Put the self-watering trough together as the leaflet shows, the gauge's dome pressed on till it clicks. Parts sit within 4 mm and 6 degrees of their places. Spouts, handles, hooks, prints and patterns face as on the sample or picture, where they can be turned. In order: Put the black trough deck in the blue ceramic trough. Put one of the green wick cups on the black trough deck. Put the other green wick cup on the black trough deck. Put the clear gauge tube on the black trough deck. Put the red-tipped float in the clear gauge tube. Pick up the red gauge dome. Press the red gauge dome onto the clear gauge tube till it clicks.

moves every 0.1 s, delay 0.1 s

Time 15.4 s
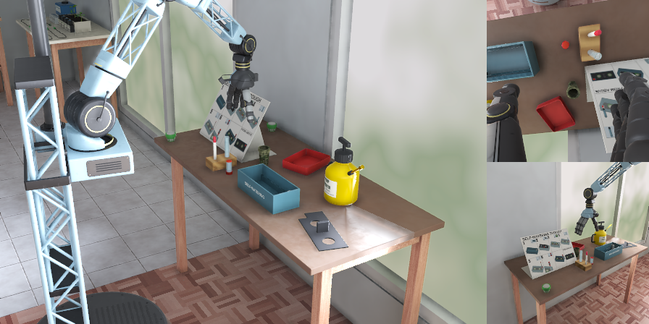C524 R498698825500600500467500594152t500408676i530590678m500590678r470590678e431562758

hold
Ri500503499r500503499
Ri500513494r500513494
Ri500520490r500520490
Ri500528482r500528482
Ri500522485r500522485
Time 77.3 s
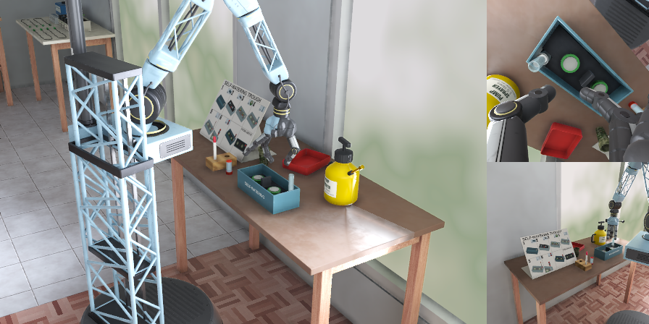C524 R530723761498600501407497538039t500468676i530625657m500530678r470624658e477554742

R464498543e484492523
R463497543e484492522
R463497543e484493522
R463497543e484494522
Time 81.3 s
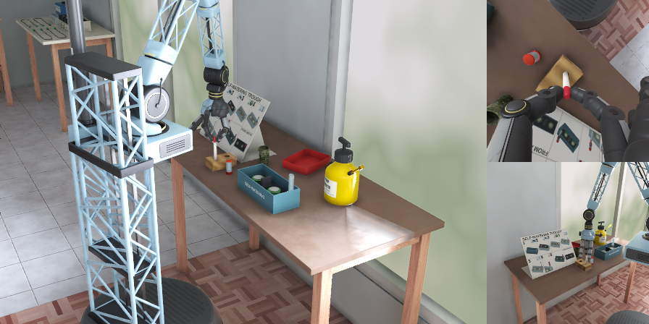C524 R468731834496600502408495538007t500482675i530614666m500513678r470614665e455554792

R500499500i500492505r500492505
R500493500i500492505r500492505
R500486499i500492505r500492505
R500478498r500492505
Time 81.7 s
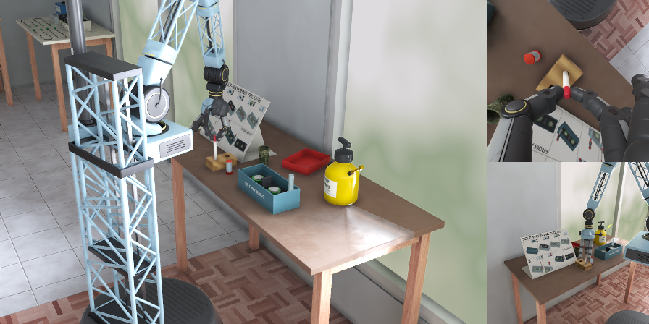C524 R468729834496600502408495538007t500482675i530604672m500513678r470605671e455553791

R501473498e481485478
R505471494e481485475
R511472487500500500500
R520476476
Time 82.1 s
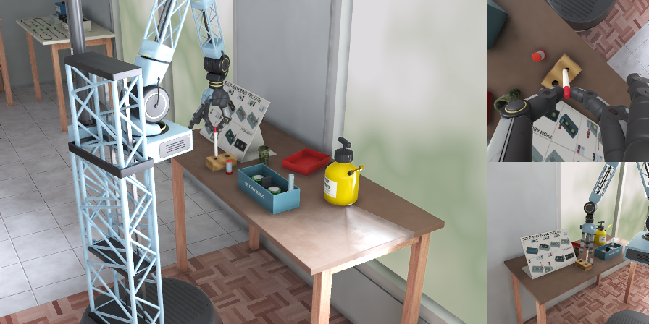C524 R469717832496600502408496538007t500482675i530600675m500513678r470598675e448548782

R528480467
R533485461
R535488458
R536489457
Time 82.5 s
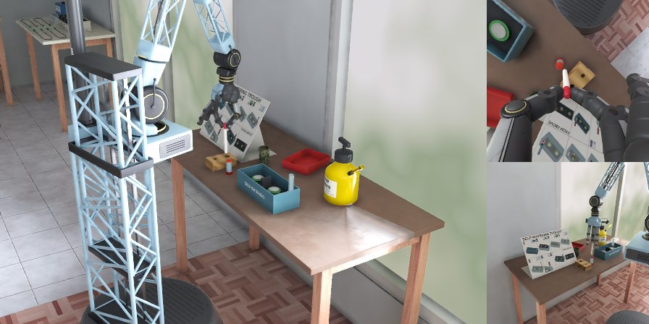C524 R481709818496600502408495538007t500482675i530600675m500513678r470598676e445543769

R536488457
R536489458
R537489458
R537489457
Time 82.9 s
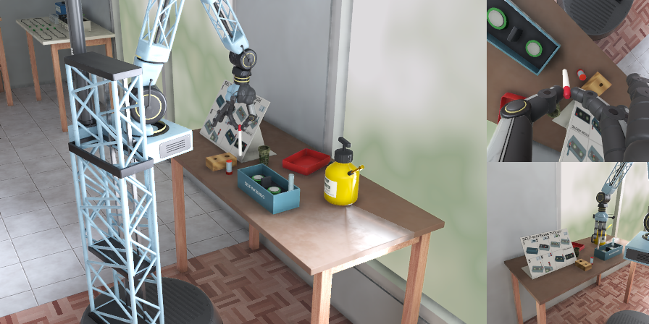C524 R497705799496600502408495538007t500482675i530600675m500513678r470598676e445541759

R536489457
R536490458
R537489458
R537489457
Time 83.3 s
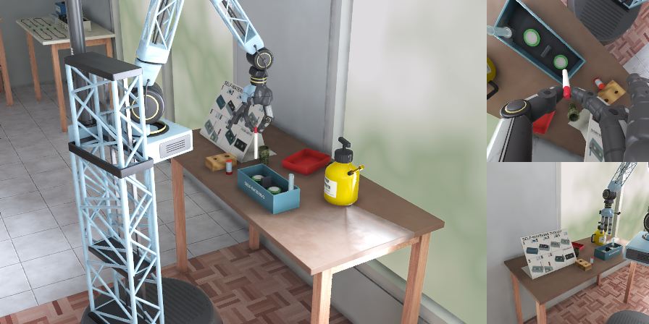C524 R512700781496600502408495538007t500482675i530600675m500513678r470598676e447541753

R537489457
R536489458
R536489458
R535490460
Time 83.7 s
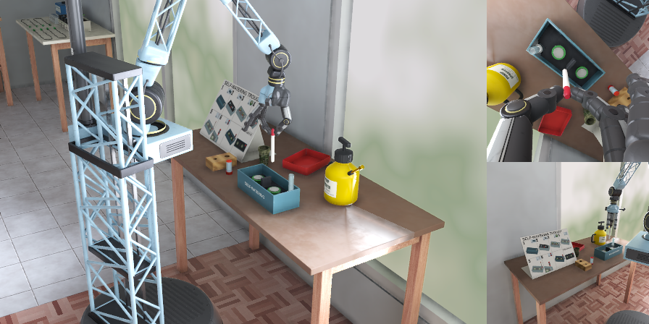C524 R528695763496600502408495538007t500482675i530600675m500513678r470598676e451542747

R532492463500500499500
R526496469
R521500476
R513504485
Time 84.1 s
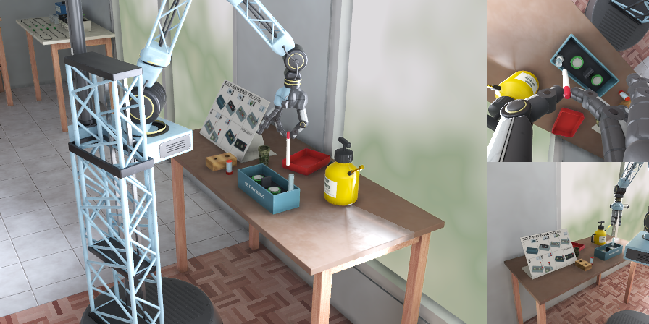C524 R541692748496600503408495538007t500482675i530600675m500513678r470598676e457545742

R506507492
hold
R501501500
hold
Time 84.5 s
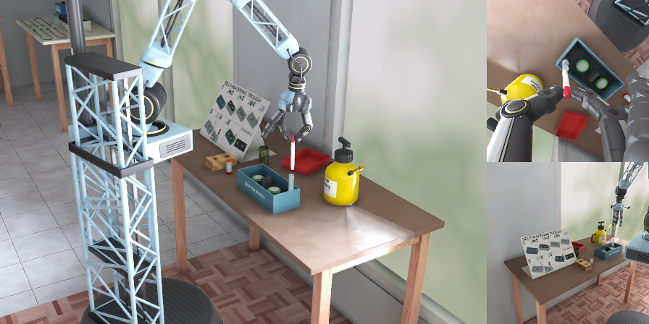C524 R543694744496600502408495538007t500482675i530600675m500513678r470598676e461546741

hold
R500504500500500501500
R500508500500500502500
R501511500
R500513500501500501500
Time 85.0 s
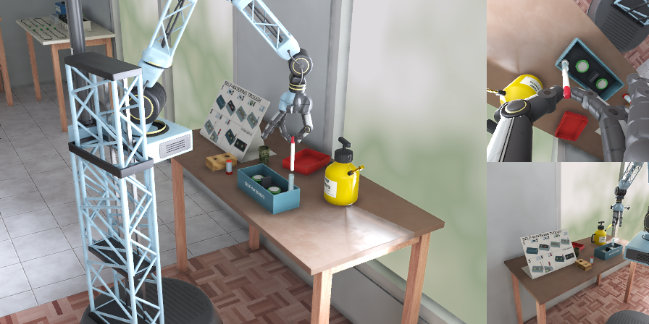C524 R543696744495600502408494538007t500482675i530600675m500513678r470598676e463547741

R499514500
R500515500
R500517500
R500520500
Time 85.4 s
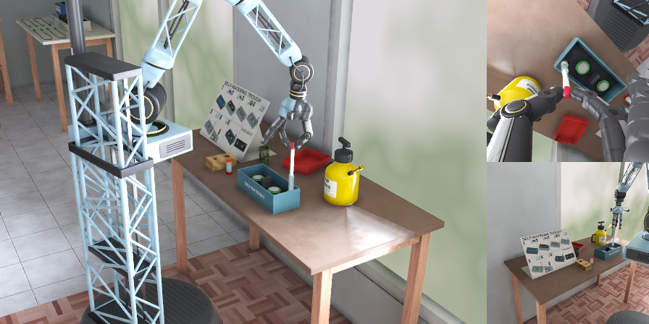C524 R543702745494600503408493538007t500482675i530600675m500513678r470598676e468549740

R500526500
R500529500
R500530500
R499528500
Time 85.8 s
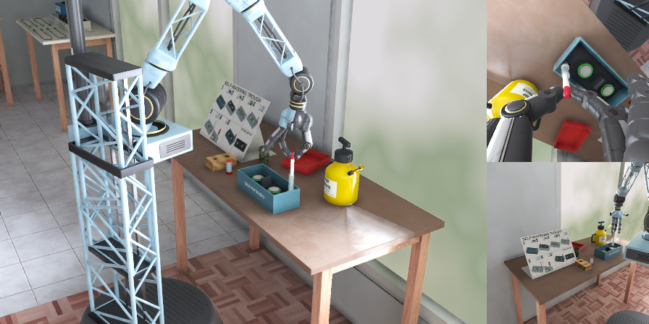C524 R544712745494600503408493538007t500482675i530600675m500513678r470598676e475553740

R500525500e518511504
R500521500e515510504
R500516501e512508499
R499513499e509507494
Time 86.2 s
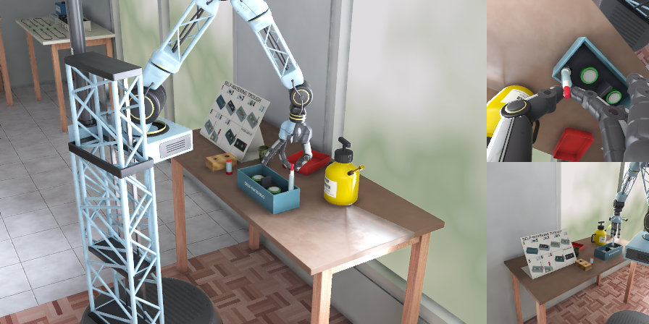C524 R544723745494600503408493538007t500482675i530600675m500513678r470598676e483558740

R500509499e506505493
R500506501e504504494
Re502502496
hold
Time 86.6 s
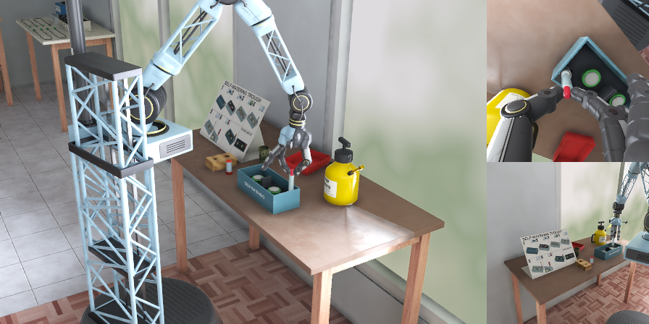C524 R543728745494600503408493538007t500482675i530600675m500513678r470598676e486561738

R500500500
hold
Rt500508497m500487495r500501499
Rt500503499m500496498r500500499
R501500499t500499500m500501500r500500501
R502500499r500500501
Rt500499500r500499501
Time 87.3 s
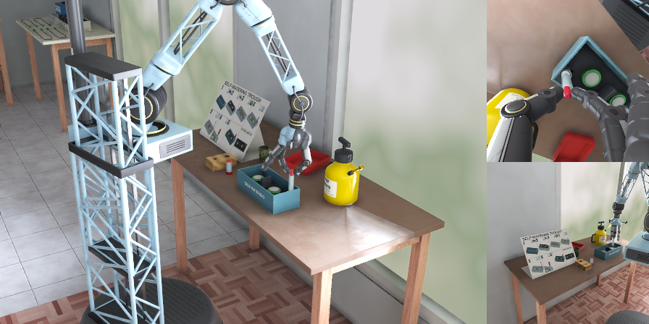C524 R544728745494600503408493538009t500482676i530600675m500514678r470599675e486561737

Rt500499500m500500499
R500498500t500497500m500503500r500498500
R500492500t500492500i500508495m500509500r500511494
R500486500t500488500i500514491m500512500r500521487
